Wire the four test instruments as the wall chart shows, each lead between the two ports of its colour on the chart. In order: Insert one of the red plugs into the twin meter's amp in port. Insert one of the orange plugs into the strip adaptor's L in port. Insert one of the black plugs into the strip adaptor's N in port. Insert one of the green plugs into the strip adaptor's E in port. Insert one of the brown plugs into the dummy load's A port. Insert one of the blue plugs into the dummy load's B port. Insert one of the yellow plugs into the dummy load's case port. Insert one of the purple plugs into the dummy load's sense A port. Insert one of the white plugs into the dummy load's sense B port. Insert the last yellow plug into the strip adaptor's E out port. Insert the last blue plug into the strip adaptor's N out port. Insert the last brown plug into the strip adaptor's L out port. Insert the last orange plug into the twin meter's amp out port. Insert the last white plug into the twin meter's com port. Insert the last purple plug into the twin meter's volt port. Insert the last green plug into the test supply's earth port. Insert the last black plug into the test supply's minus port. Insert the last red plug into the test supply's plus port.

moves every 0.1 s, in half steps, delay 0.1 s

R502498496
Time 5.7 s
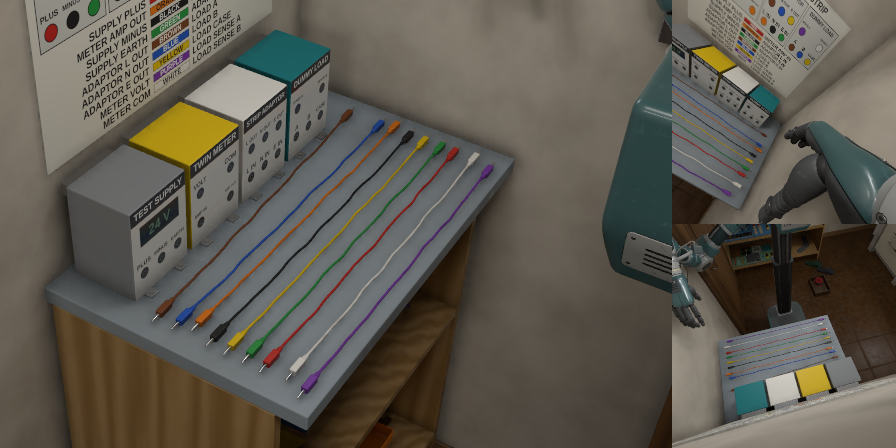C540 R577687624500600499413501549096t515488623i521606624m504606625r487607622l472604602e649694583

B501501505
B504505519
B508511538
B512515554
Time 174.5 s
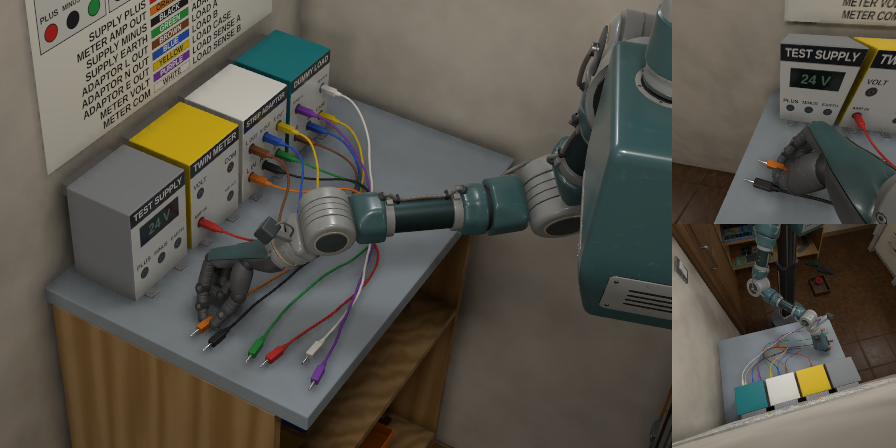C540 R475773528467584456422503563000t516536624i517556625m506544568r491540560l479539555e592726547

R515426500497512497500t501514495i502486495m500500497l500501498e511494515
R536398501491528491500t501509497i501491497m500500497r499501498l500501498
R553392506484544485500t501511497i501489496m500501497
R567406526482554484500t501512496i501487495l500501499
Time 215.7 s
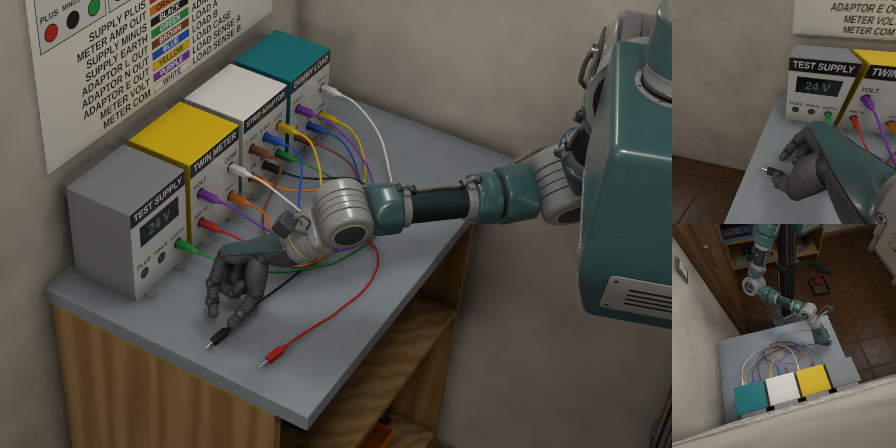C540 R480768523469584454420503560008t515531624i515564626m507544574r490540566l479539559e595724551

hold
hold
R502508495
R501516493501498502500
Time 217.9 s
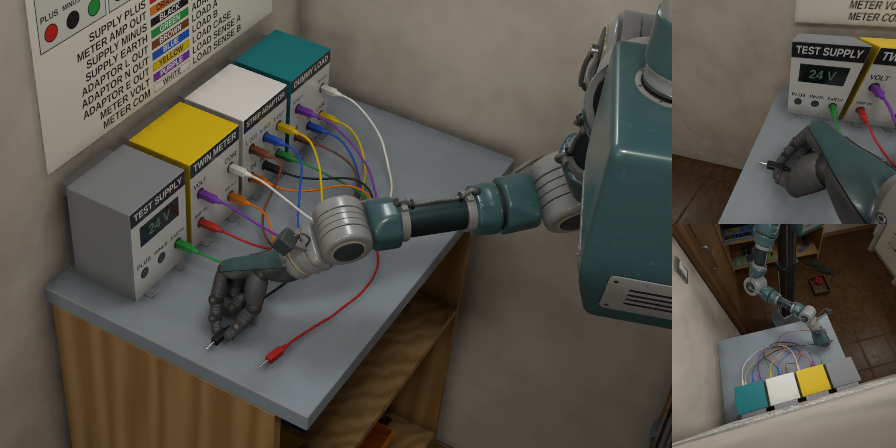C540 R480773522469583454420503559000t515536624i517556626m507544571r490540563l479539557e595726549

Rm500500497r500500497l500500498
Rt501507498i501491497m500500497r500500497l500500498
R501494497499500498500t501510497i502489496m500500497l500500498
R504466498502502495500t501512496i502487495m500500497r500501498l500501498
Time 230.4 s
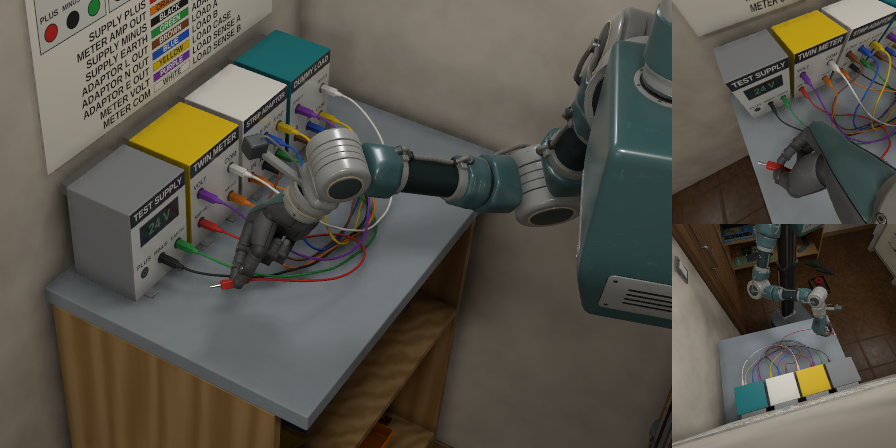C540 R483750524456577453480542588000t515535624i516556626m507545563r490543556l478542551e586725548

R470534507524560500500e445518433
R473538504525558497500
R476540505526556495500
R471540504525554493500
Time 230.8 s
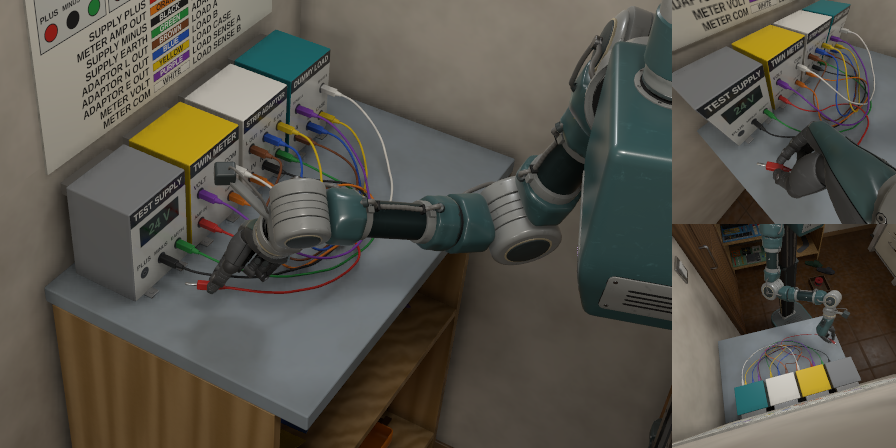C540 R476757528444582488519527594000t515535624i517555626m507545563r490543556l478542551e575729534

R461532511523544492500
R451522518516530492500
R450512525507516497500
R458504524502506499500t503515495
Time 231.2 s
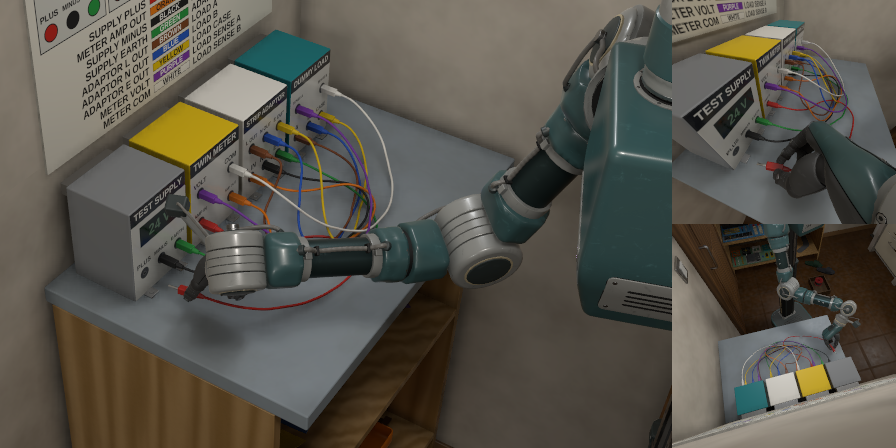C540 R468764532449584518549511587000t515535624i517555626m507545563r490543556l478542551e559727522

R474498516
R489496505t503512496i501487495l500500499
R497498499t503508498i500492497r500501499
Rt503506499i500494498
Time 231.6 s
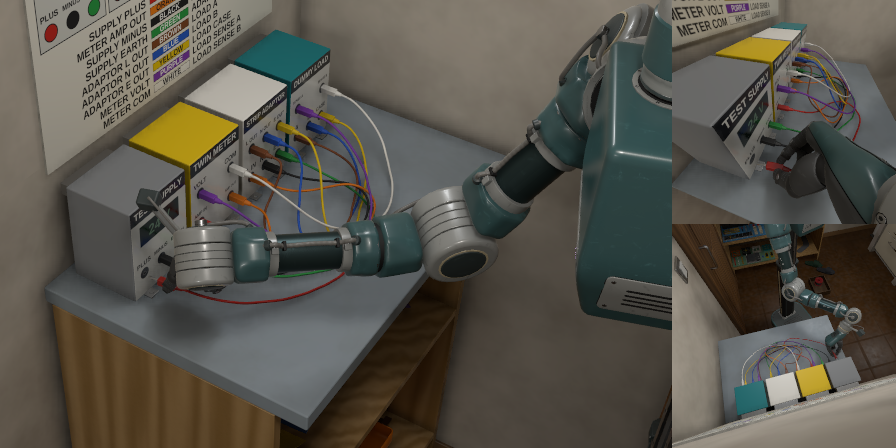C540 R462765536450584520551510585000t515535624i517555626m507545563r490543556l478542551e553724521

Rt502506498m500499501r500500501l500500501
hold
R501500497500502500500t501508497i501492497
R499500498500508500500l501500500
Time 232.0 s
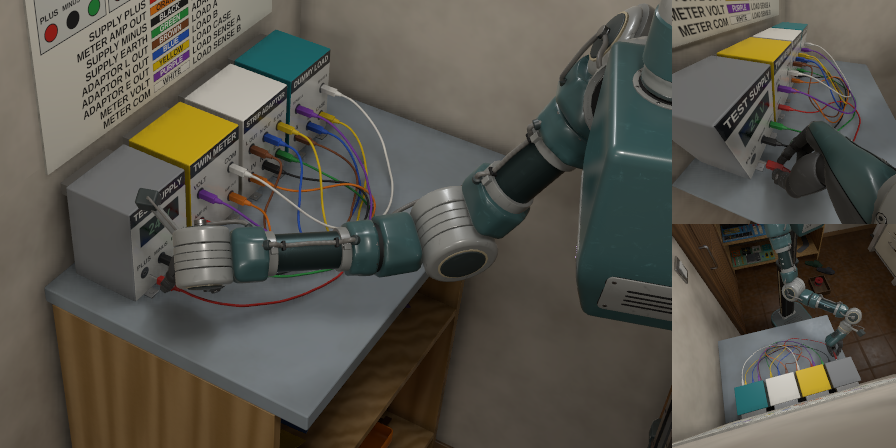C540 R461765536450584520551510586001t516534624i516556626m507544563r490543557l478542551e553724521

R496498500500514500500m500501500r500500499e475486494
R492498502500512500500t501508498m500501499
R493498503i501491497
R494498505
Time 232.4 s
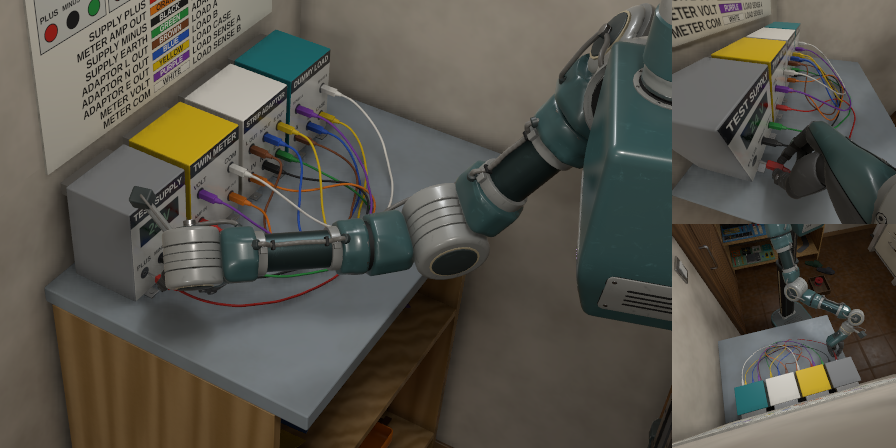C540 R460765537452584524557510581001t516535624i516556626m507545563r490543556l478542551e549721520

R494498505
R491498504
R491498504
R491498504
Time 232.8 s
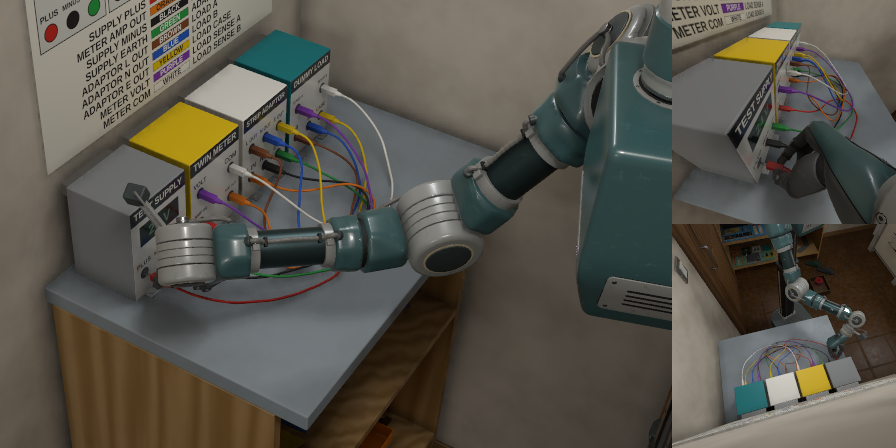C540 R458765538452584524557510581001t515534624i516556626m507545563r490543556l478542551e548721520

R493498503t503511497i502489496
Rt503513496i502487495
Rt503514495i502485494
Rt504516495i503484494
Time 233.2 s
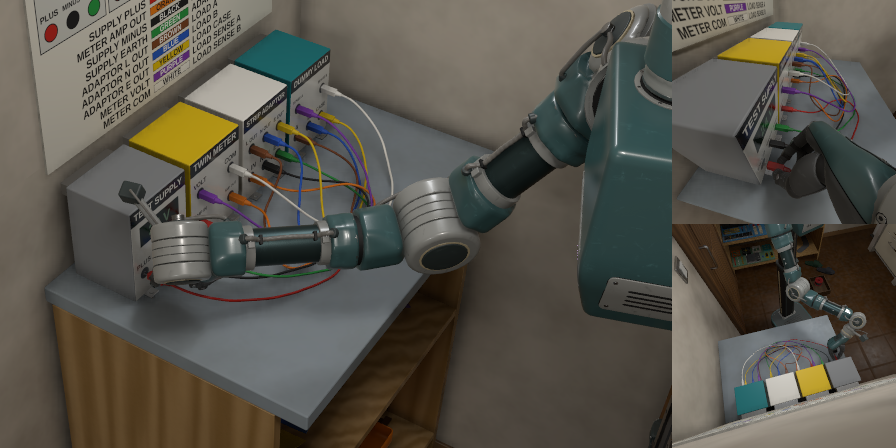C540 R457765539452584524557510581001t515535624i516556626m507545563r490543556l478542551e546720520

R499498498t504520492i504479491
R497498499t505529487i506471485
R496498500i506470484
R490498502t506529487i507469484
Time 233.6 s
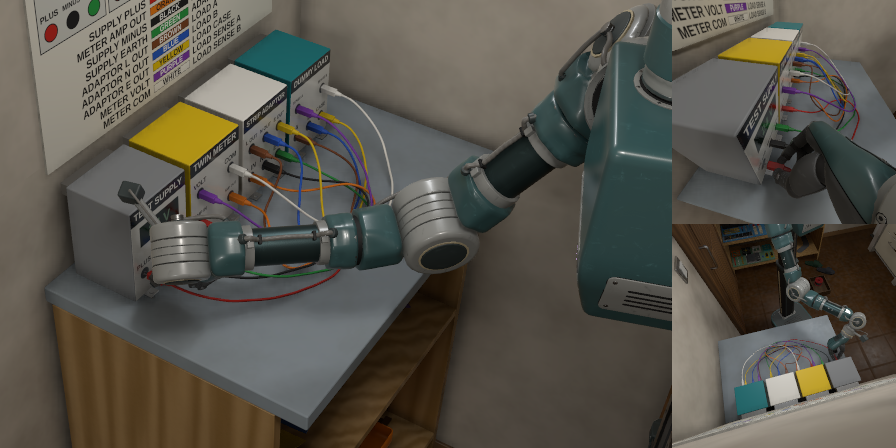C540 R457765539452585524557510581000t514536623i516556626m507545563r490543556l478542551e546720520

R486498502
R482496504
R478496506
R475498507
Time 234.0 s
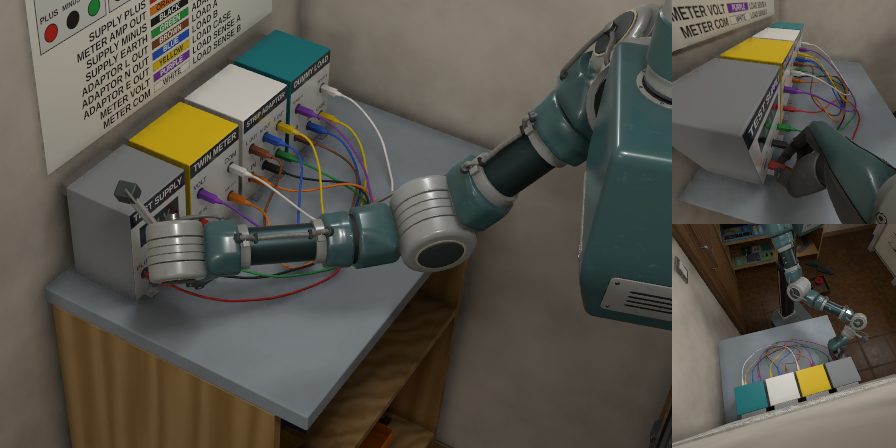C540 R456765539453585524558509581000t513537623i516557626m507545563r490543556l478542551e544718519

R474498505i507467482
R477496502t506527487
R476498500501498502500
R478498499
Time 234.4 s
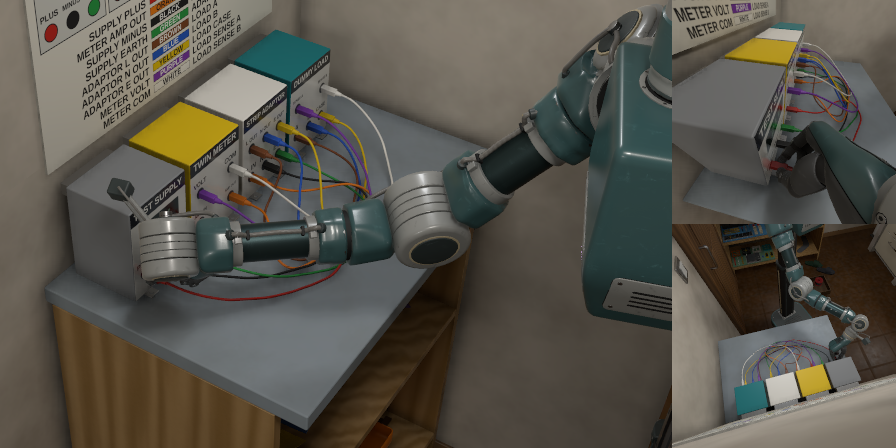C540 R454765540453585524558509581000t510539622i516558626m507545563r490543556l478542551e542716518

hold
hold
R494496496
R504496494t507519492i505473488
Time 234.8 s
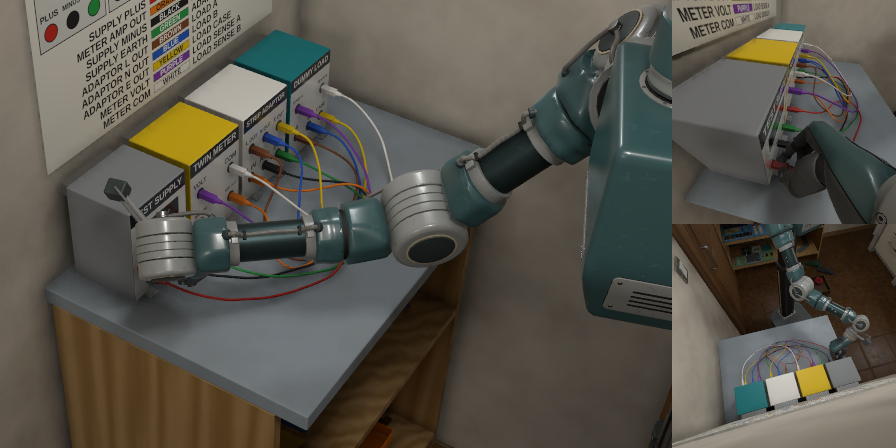C540 R454765540454585524558509581000t509540622i516559626m507545563r490543556l478542551e541716518

R507496492t502507498i502490497
R509490491t499500500i500501500
R517460488t498499500i499501500
R529432482499496503500t499499499i499501499
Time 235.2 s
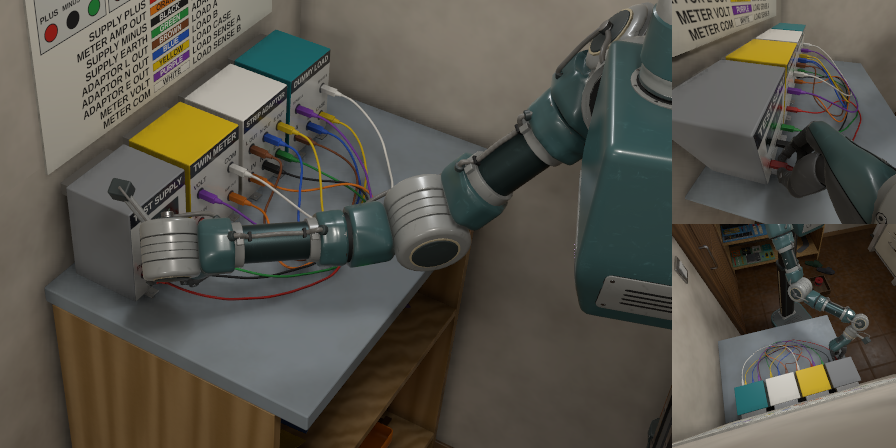C540 R455762539452585524557509581000t509539622i516561627m507545563r490543556l478542551e545719519

R548428480495482504500t500496500i499504499m500500502r500499501l500499501e548526533
R561444479492466506500t503488501i499508499m500501504r500498504l500500503e576536551
R564462482488452508500t504483502i499512499m500499505l500499504e592536561
R560476481485444507500t504485502i500510500m500498507r500499507l501497504e595528564
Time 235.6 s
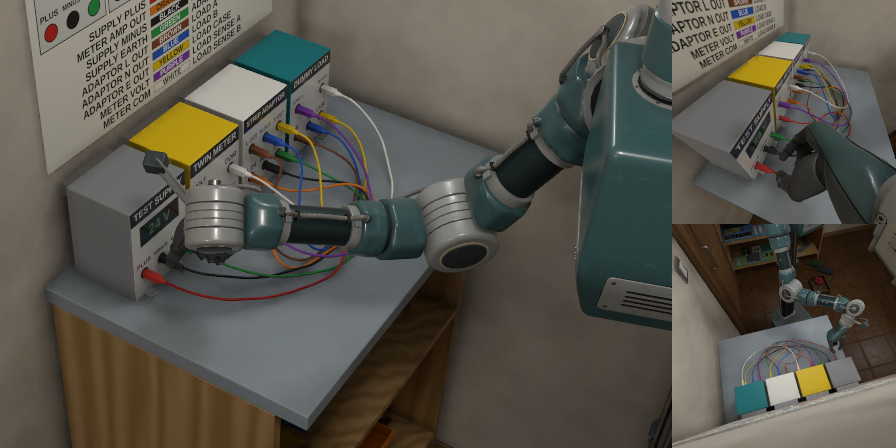C540 R464750534447584512543515589009t511531623i515566626m507546566r490541559l478541553e554723525

R557482480487440506500t503491501l501498504e594516567
R558484478491438504500m499499505r500500504l500499504e591506568
R564488473499440503500r500500502e591498568
R573492467508444503500m500500502e591490564
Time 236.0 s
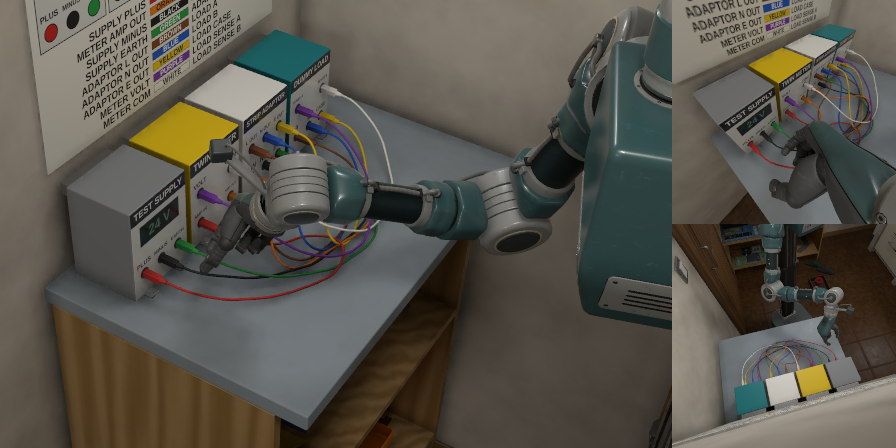C540 R478746528446582478496523597024t514520624i515574626m506543573r490540565l478539559e578727542

R580496459520454506500e587488550
R579498457528466509500e578488537
R568500462527480510500e562492520
R552500469521490508500
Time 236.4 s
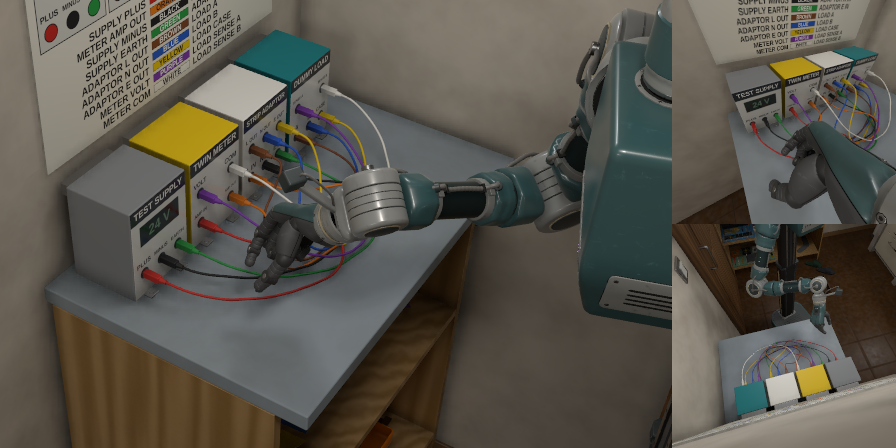C540 R494746521448583478470506595025t514519624i515574626m506543574r490540566l478539559e594725550

R531502481513494505500
R516500491
hold
hold
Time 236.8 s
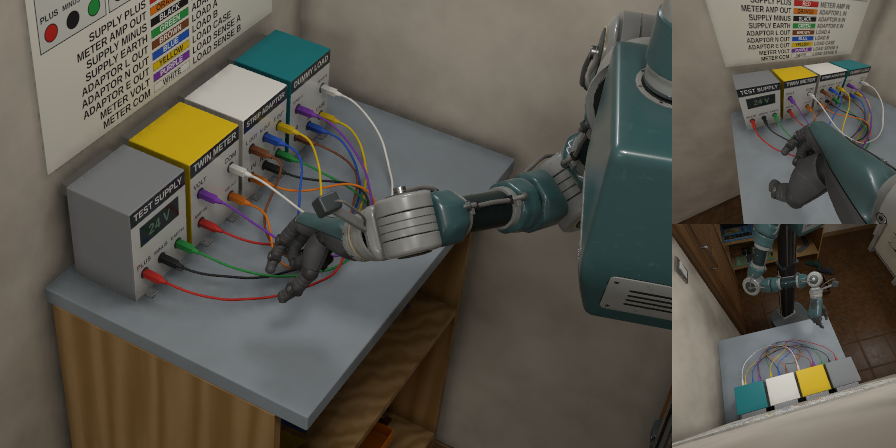C540 R498746518447583482468500595025t514519624i515574626m506543574r490540566l478539559e598725550

hold
R501500497
hold
hold
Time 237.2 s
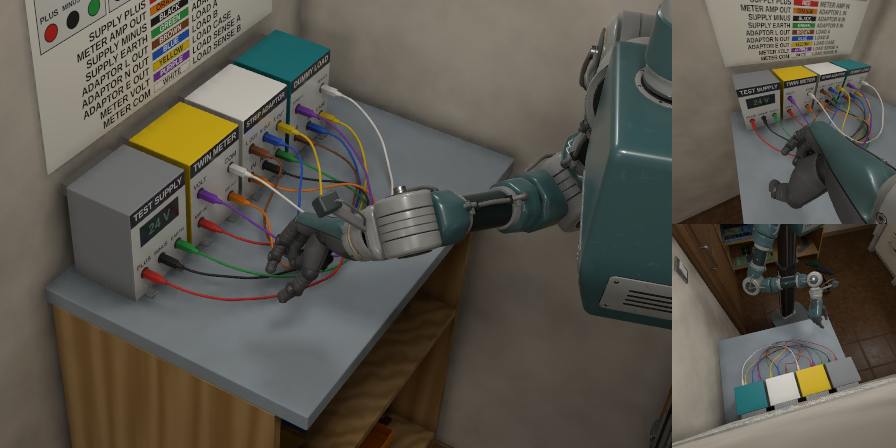C540 R498746518447583482468500595025t514519624i515574626m506543574r490540566l478539559e598725550

hold
hold
hold
hold
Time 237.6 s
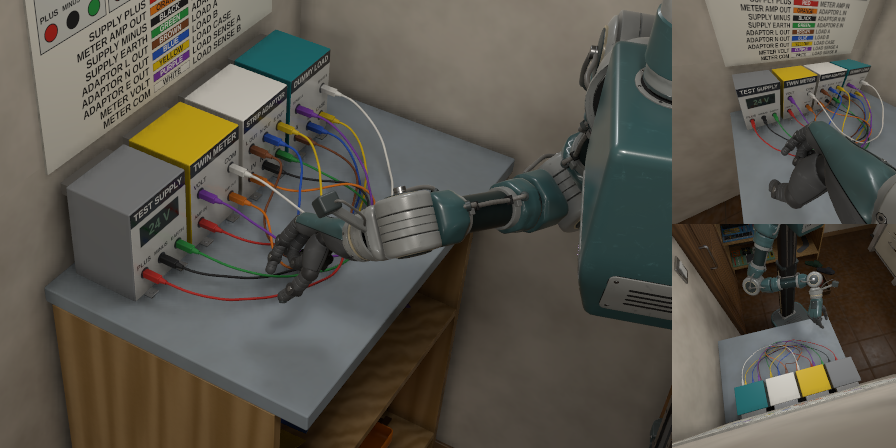C540 R498746518447583481468500595025t514519624i515574626m506543574r490540566l478539559e598725550

done
